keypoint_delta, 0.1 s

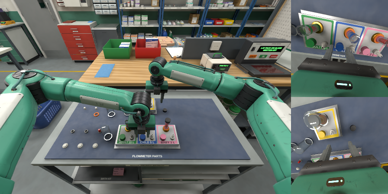R 57 449 481, 0 100 -2, 100 0 -1, 58. L -15 498 295, 1 100 1, 100 -1 -1, 42. Base. Head 0 41. Camera 575, 0 66 75, 100 0 0

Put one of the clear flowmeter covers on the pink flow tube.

R500500500500500500500500500 L488459507 B500500500
